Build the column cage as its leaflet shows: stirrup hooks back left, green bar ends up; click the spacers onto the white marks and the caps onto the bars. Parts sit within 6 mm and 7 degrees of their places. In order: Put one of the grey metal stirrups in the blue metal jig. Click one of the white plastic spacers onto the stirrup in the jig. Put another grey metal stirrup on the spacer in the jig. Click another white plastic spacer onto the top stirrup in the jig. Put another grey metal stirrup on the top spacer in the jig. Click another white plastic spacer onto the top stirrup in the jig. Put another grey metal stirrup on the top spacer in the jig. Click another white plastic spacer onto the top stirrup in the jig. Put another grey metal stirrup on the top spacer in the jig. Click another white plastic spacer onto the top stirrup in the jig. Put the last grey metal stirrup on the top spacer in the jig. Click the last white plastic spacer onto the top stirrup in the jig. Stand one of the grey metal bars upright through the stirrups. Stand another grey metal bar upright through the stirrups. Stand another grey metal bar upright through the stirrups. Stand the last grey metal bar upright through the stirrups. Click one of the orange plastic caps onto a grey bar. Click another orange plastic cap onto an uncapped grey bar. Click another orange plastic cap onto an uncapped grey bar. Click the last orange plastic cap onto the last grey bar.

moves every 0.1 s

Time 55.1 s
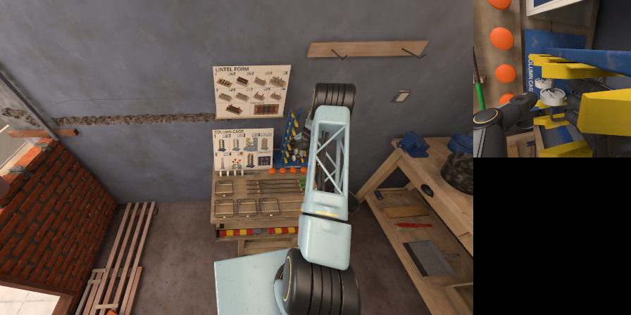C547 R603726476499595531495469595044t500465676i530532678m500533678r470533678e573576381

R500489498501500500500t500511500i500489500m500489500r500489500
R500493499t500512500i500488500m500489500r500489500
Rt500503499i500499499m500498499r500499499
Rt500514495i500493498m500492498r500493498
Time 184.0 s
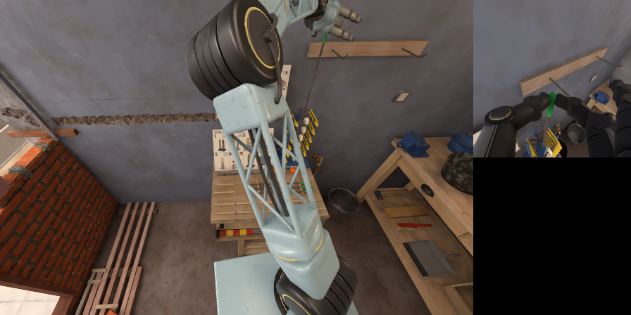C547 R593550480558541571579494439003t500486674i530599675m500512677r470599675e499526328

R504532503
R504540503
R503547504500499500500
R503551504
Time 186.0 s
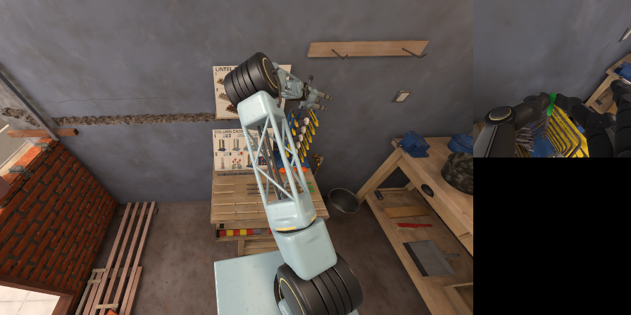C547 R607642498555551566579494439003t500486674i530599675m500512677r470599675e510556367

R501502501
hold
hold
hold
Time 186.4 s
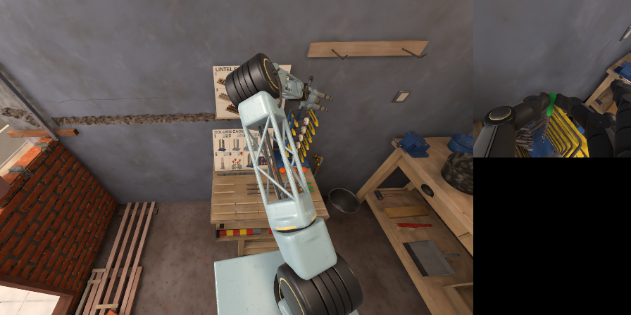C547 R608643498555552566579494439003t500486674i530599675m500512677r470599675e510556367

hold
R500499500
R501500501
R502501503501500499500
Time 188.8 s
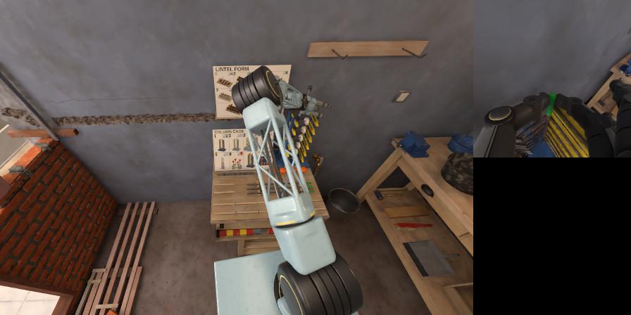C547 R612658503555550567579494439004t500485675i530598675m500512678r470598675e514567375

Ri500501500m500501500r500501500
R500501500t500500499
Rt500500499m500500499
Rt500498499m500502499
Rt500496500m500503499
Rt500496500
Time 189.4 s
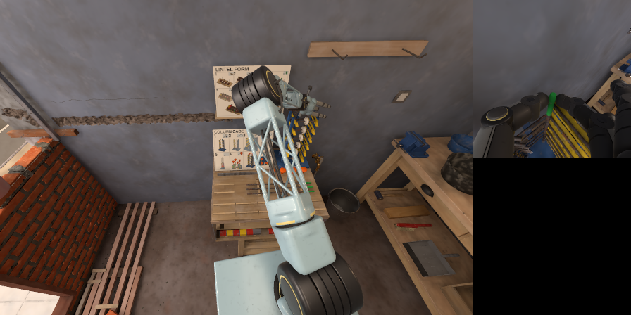C547 R612658503555550567579494439009t500483674i530600675m500515677r470600675e514567375

Ri500506497m500503500r500506497
Rt500499501i500513492m500503501r500513492
Rt500499501i500513492r500513492
Rt500499501i500510493r500510493
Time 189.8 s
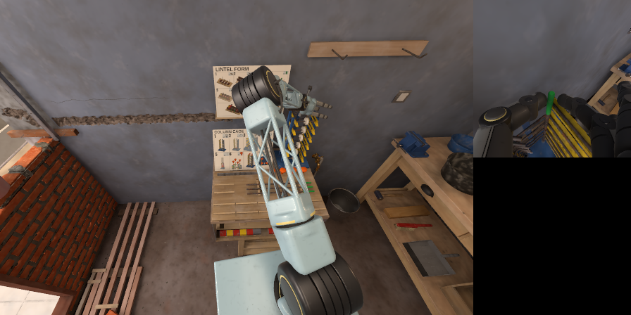C547 R612658503555550567579494439016t500479675i530610669m500519677r470610669e514567375

Rt500499501i500509493r500509493
Ri500506495r500506495
Ri500507494r500507494
hold
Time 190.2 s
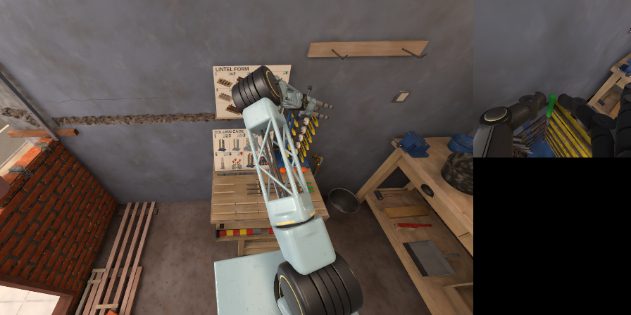C547 R612658503555550567579494439018t500478676i530615665m500519678r470615665e514567375

Ri500506495r500506495
hold
R499498499
R494489492i500505496r500505496
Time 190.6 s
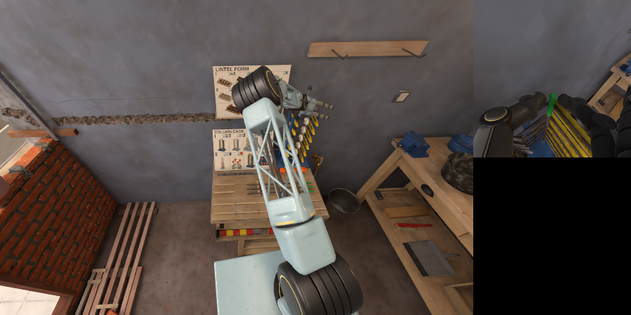C547 R612658503555550567579494439018t500478676i530618663m500519678r470618663e514567375

R489479483t500502500i500506494m500499500r500506494
R489478472498501502500i500505495m500498500r500505495
R493485464496502503500t500508497i500501499m500489496r500501499
R499493455493502505500t500501500i500502498m500499500r500502498
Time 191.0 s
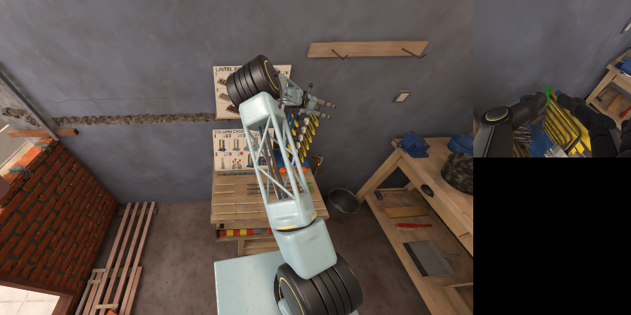C547 R608650493555553565579494438012t500481675i530623658m500516677r470623658e511556367

R500497448492503506500t500505498i500499501m500494498r500499501
R502496443491503507500t500498501i500501499m500504502r500501499
R500498443490503508500i500501499r500501499e513461469
R501498444489504509500m500504502e516463469
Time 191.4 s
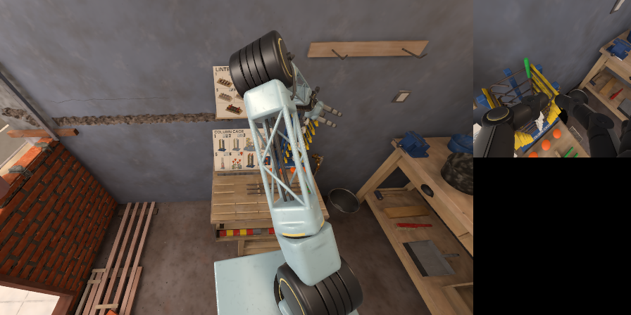C547 R608649473552563558577494437008t500483675i530623658m500514677r470623658e515540355

R503499444488505509500e516468470
R504505447487506511500e519475476
R507513452487507513500e523483486
R509522466488508514500e526494501
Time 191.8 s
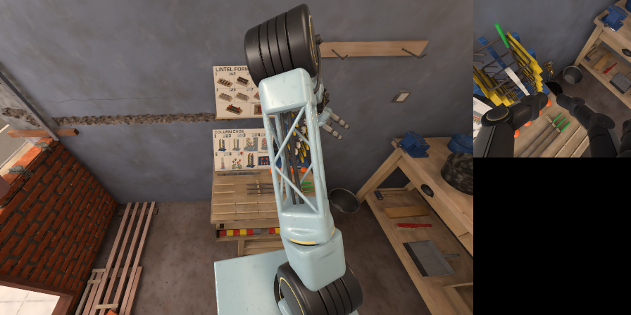C547 R609652448545580541573495432013t500481675i530624657m500517678r470624657e522529345

R510529479488510515500e528504513
R511534489489510515500e529514523
R511537493489510515500e529519527
R512537494490510514500e530522528
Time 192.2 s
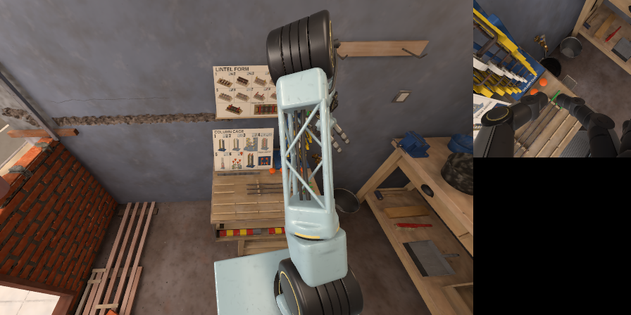C547 R612664442533591525565498424013t500481675i530624657m500517678r470624657e533533353

R511536495491511514500
R511536495491511513500
R511537494492510513500
R511537494492510513500
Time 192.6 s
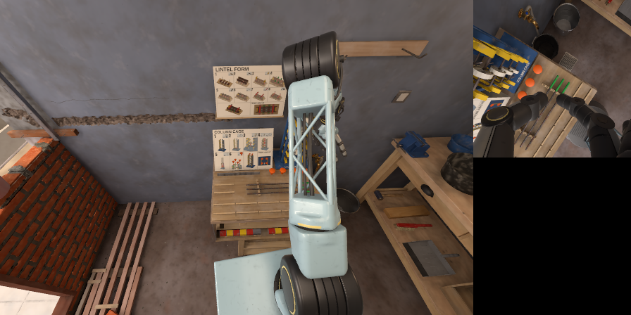C547 R617681439516598507551498414013t500481675i530624657m500517678r470624657e544544364

R512536494493510513500
R512536494493510513500
R511537494493510514500
R511537494493510514500
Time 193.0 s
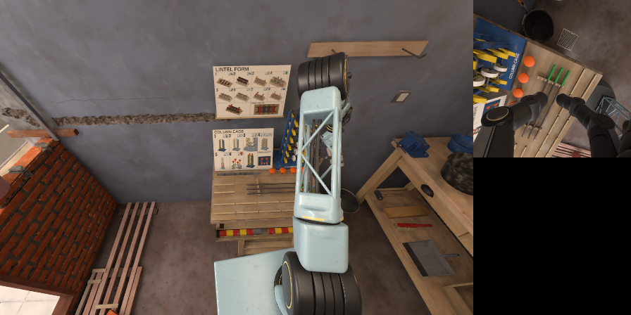C547 R621696436498600495538496408013t500481675i530624657m500517678r470624657e558558373

R512537494493511513500
R511537494493511513500
R511537494494510514500
R512537494494510514500
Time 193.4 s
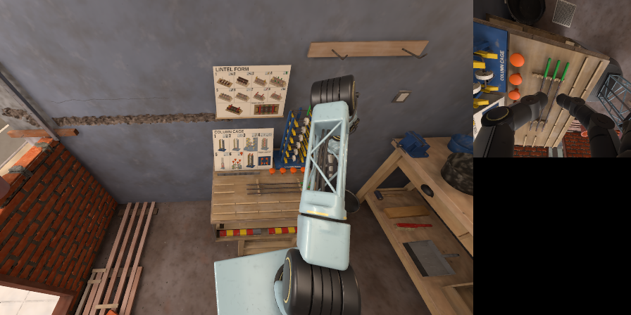C547 R625710434480597487526493404013t500481675i530624657m500517678r470624657e574574380

R512538493494510514500
R510543495494510514500
R508548498495509513500
R504553502496507510500
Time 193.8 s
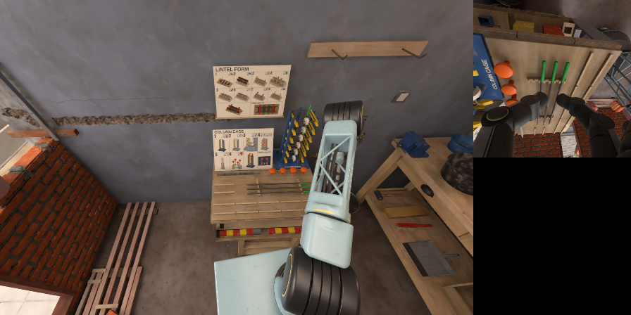C547 R629729432457589482513487402013t500481675i530624657m500517678r470624657e591597382

R499553507499504506500
R496547509
R495536508
R497520505501500500500
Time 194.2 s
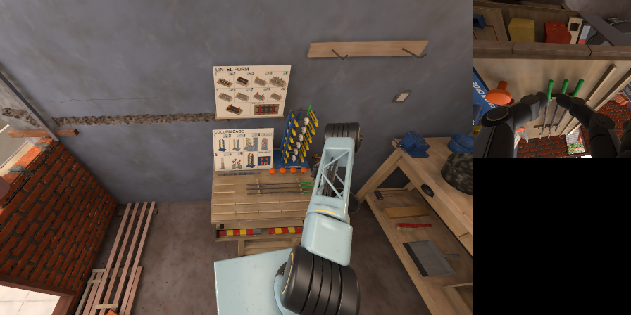C547 R628747434452586482510486402013t500481675i530624657m500517678r470624657e597617383

hold
hold
hold
R494509498
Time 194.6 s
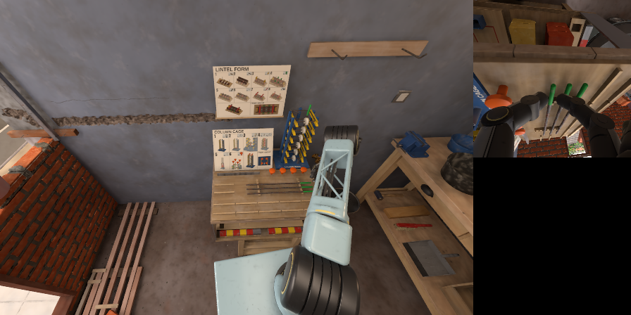C547 R627750435452586483510486402013t500481675i530624657m500517678r470624657e597618383

R489518495500501500500
R486522494
R489517496
R494509497
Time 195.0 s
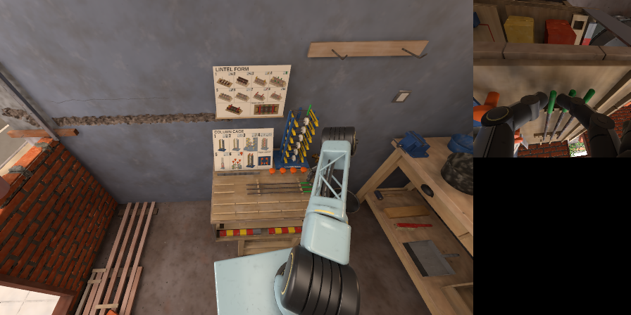C547 R623757433451586483510486401013t500481675i530624657m500517678r470624657e596621384

hold
hold
Rt500501501m500500501
Rt500504500m500496500
hold
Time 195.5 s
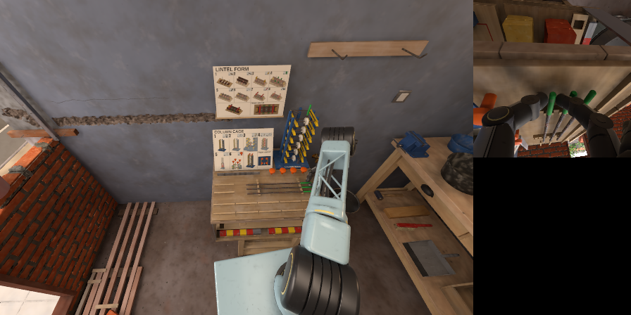C547 R622758433452586483510486401010t500482676i530624657m500515678r470624657e596621384

Rt500505500m500495500
Rt500505498i500499501m500492497r500499501
Rt500517492i500495504m500473486r500495504
Rt500528485i500493506m500458473r500493506
Rt500531482i500492506m500455469r500492506
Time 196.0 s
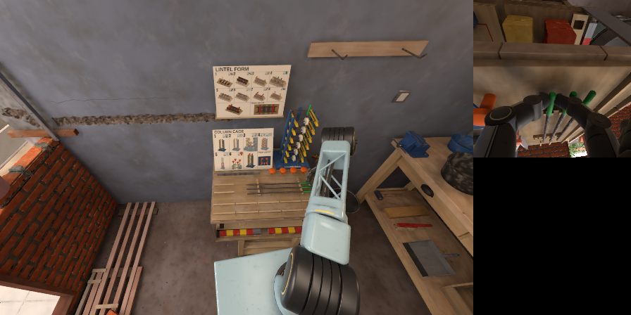C547 R622758433452586483510486401004t500485675i530622659m500512678r470622659e596621384

Ri500492506m500455469r500492506
Ri500492506r500492506
Ri500492505r500492505
R500500500i500492505r500492505
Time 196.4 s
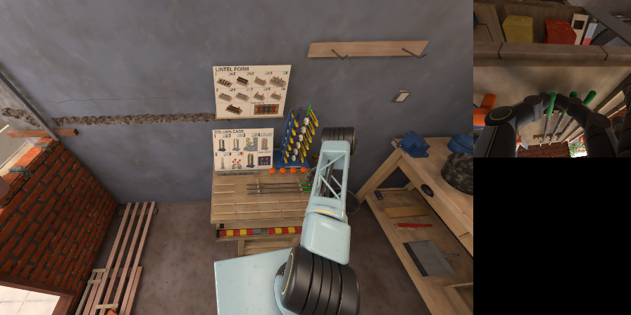C547 R622758433452586483510486401003t500486675i530611667m500512677r470611667e596621384

Ri500492505r500492505
R500499500i500492505r500492505
R500497500500500499500i500492504r500492504
R500494500500500498500i500491504r500491504
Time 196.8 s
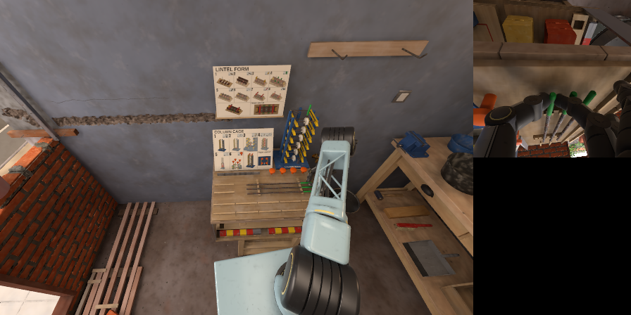C547 R622758433452586483510486401003t500486675i530603672m500512677r470603672e595621384

R499488500500500496500
R497481500501500494500
R495470500501500491500
R493460499501500489500
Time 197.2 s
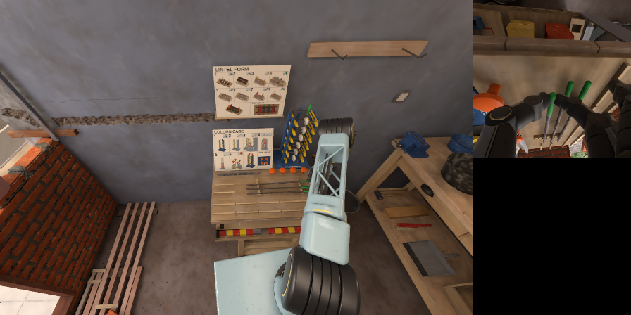C547 R622751433459590484508487401003t500486675i530595675m500512677r470595675e589609385

R490451499502499487500
R488447499502499486500
R486445500502499485500
R484445499502499484500
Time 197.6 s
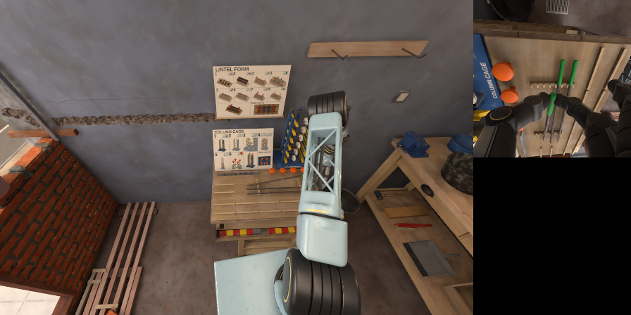C547 R618730433477597488506489401003t500486675i530595675m500512677r470595675e572584384

R482446499502499484500
R481446499502499485500
R480448499502499485500
R480451499503498484500
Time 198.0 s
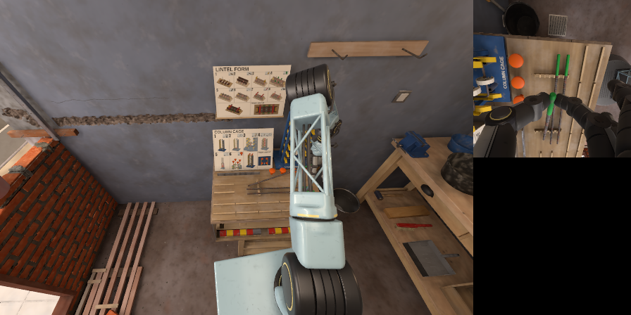C547 R612711432496600492506492400003t500486675i530595675m500512677r470595675e549563377

R477454499503497484500
R475456499504497485500
R475460499505496486500
R475464498505495487500e452476472
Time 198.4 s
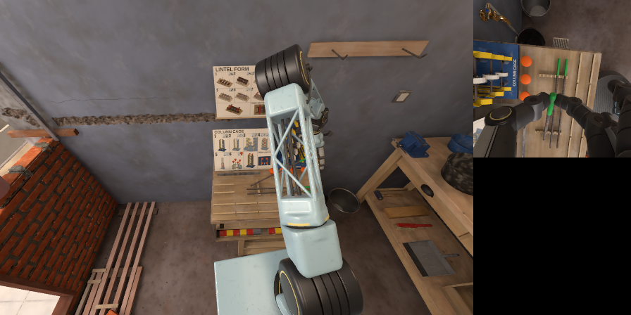C547 R602690432520598500509498400003t500486675i530595675m500512677r470595675e526550367

R474467498505495487500
R474470498505495488500
R473473498505494488500
R473476498504494488500
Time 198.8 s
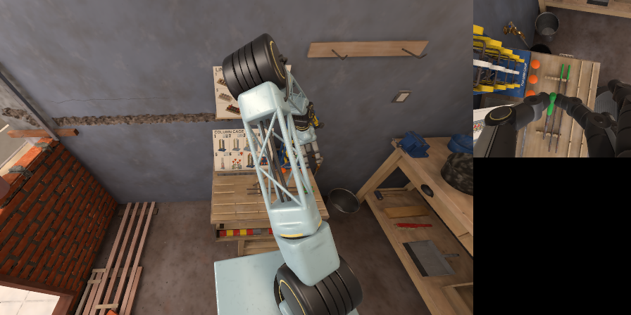C547 R593679431534594508515503401003t500486675i530595675m500512677r470595675e507543355

R472477498504495488500
R470479498504495489500
R468480498504494489500
R468482497503494489500
